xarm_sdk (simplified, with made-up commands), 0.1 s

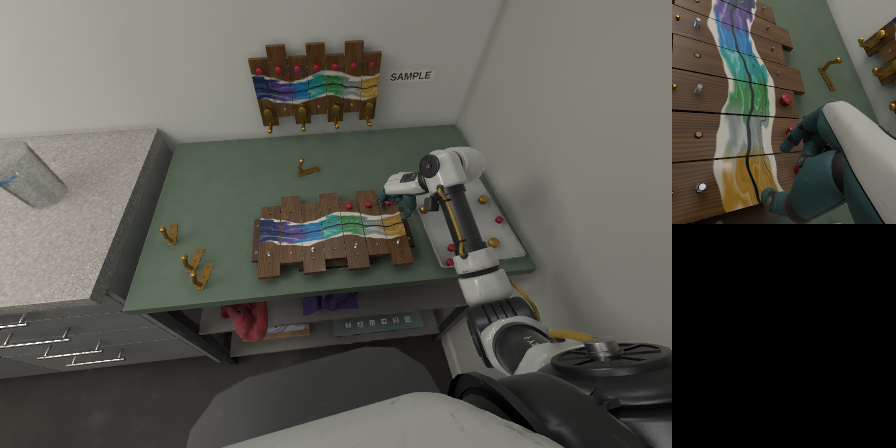R 494 -283 79, 1 -1 -100, 68 74 0, 26, tips 15 18 124, 15 75 125, 7 43 74, -10 40 65, -21 39 58. Base. Head -14 54. Camera 63 -22 685, 57 -14 -81, -24 -97 0
arm.set_servo_cartesian([494.3, -283.4, 78.5, -180.0, 0.7, 137.5])
arm.set_gripper_position(229)
arm.move_thumb(14.9, 18.2, 124.5)
arm.move_index(15.3, 74.9, 125.5)
arm.move_middle(6.6, 43.1, 73.9)
arm.move_ring(-9.8, 40.3, 65.1)
arm.move_little(-21.1, 38.9, 57.6)
base.move(0.0, 0.0, 0.0)
head.move(-13.7, 53.9)

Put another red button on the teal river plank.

arm.set_servo_cartesian([461.0, -325.7, 72.9, -179.8, 0.1, 148.5])
arm.move_thumb(15.0, 18.2, 124.5)
arm.move_index(15.3, 74.8, 125.5)
arm.move_middle(6.6, 43.1, 74.0)
arm.move_ring(-9.8, 40.4, 65.9)
arm.move_little(-21.6, 39.1, 59.1)
base.move(-0.1, 0.0, 0.0)
head.move(-13.8, 53.9)
